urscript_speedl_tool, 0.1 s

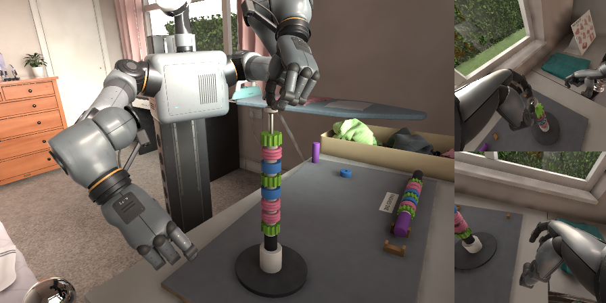R -101 317 405, 28 91 32, 60 9 -80, 30, tips 17 14 108, 27 78 109, 6 44 74, -13 40 67. L 79 114 525, -36 93 -3, -32 -9 94, 7, tips 17 -29 108, 25 -61 109, 6 -44 66, -13 -42 58. Base. Camera 489, -2 34 94, 100 5 0

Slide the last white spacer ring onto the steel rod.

speedl(in_tool([0.000, 0.000, 0.000, 0.00, 0.00, 0.00]), a=5) # right
rq_move(176) # right
set_thumb([0.000, 0.000, 0.000]) # right
set_index([0.000, 0.000, 0.000]) # right
set_middle([0.000, 0.000, 0.000]) # right
set_ring([0.000, 0.000, 0.000]) # right
speedl(in_tool([-0.014, -0.006, 0.051, 0.00, 0.00, 0.00]), a=5) # left
rq_move(255) # left
set_thumb([0.000, 0.000, 0.000]) # left
set_index([0.000, 0.000, 0.000]) # left
set_middle([0.000, 0.000, 0.000]) # left
set_ring([0.000, 0.000, 0.000]) # left
set_base([0.000, 0.000, 0.00])
